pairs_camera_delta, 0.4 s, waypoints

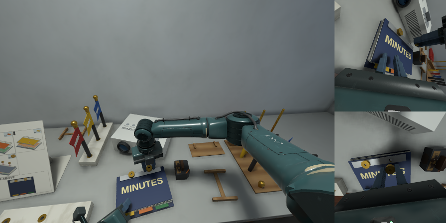R -77 236 587, -1 83 56, 94 -18 28, 26. L -152 333 495, 18 3 98, 77 -63 -12, 19. Base. Head -22 34. Camera 603, 0 -83 -56

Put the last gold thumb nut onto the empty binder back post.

R: position x=+1 y=+1 z=+7 rotation rx=+0.0 ry=+0.1 rz=+0.1 grip=-26 | L: position x=-1 y=+4 z=+2 rotation rx=-0.7 ry=-0.1 rz=-0.1 grip=+1 | base forward=+0 left=+0 turn_left=+0.0
